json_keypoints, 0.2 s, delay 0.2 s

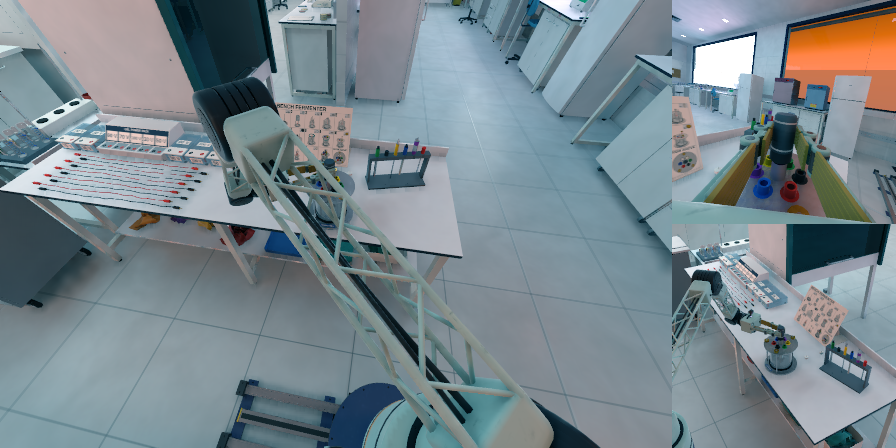R 807 394 258, 52 -85 0, -85 -52 1, 40. Base. Camera 55 224 866, 62 11 -78, 18 -98 0
{"arm": {"points": [743.6, 496.4, 257.5, 832.2, 410.1, 257.5, 781.0, 378.5, 257.9]}, "base": [0.0, 0.0, 0.000]}

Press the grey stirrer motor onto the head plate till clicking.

{"arm": {"points": [742.6, 496.4, 249.7, 824.2, 405.8, 250.4, 786.9, 382.7, 250.3]}, "base": [0.1, 0.1, 0.000]}
